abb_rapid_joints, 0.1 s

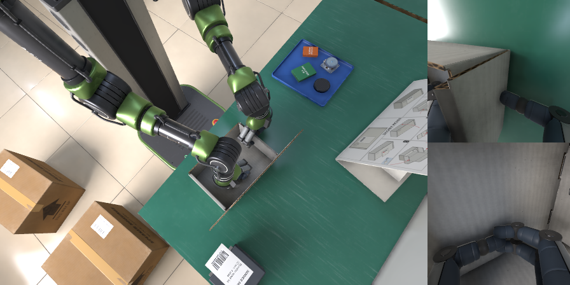R joints -14 7 75 -17 -80 -63, 526 -94 0, 21 40 -89, 7 90 42, 0, tips 0 0 123, 12 2 125, -12 0 127. L joints -26 4 82 -18 -85 -66, 477 17 16, 10 -42 -90, 12 91 -40, 5, tips 0 10 125, 12 -12 128, -12 -13 128. Torso joints 687. Base. Camera 627 -229 846, -29 18 -94, 76 64 -11
T_ROB_R: MoveAbsJ [-14.0,6.9,75.5,-17.4,-80.3,-63.2], vmax, fine, tool0;
T_ROB_R: g_MoveTo 0.0;
T_ROB_R: Set_thumb [0.0,0.0,123.1];
T_ROB_R: Set_index [11.5,2.0,124.5];
T_ROB_R: Set_middle [-11.5,0.5,127.3];
T_ROB_L: MoveAbsJ [-25.7,4.4,81.6,-18.0,-84.5,-65.7], vmax, fine, tool0;
T_ROB_L: g_MoveTo 5.0;
T_ROB_L: Set_thumb [0.0,9.6,125.1];
T_ROB_L: Set_index [11.5,-12.4,128.1];
T_ROB_L: Set_middle [-11.5,-12.6,128.0];
Set_torso [687.4];
Set_base [0.0,0.0,0.0];

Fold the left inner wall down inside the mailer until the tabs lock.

T_ROB_R: MoveAbsJ [-14.0,6.8,74.5,-17.4,-79.3,-62.9], vmax, fine, tool0;
T_ROB_R: g_MoveTo 0.4;
T_ROB_R: Set_thumb [0.0,11.3,115.3];
T_ROB_R: Set_index [11.5,-9.0,122.4];
T_ROB_R: Set_middle [-11.5,-9.5,121.3];
T_ROB_L: MoveAbsJ [-25.6,4.5,81.4,-17.7,-84.3,-65.8], vmax, fine, tool0;
T_ROB_L: g_MoveTo 0.0;
T_ROB_L: Set_thumb [0.0,-5.5,114.8];
T_ROB_L: Set_index [11.5,-1.6,123.5];
T_ROB_L: Set_middle [-11.5,-1.8,123.0];
Set_base [0.0,-0.1,0.0];
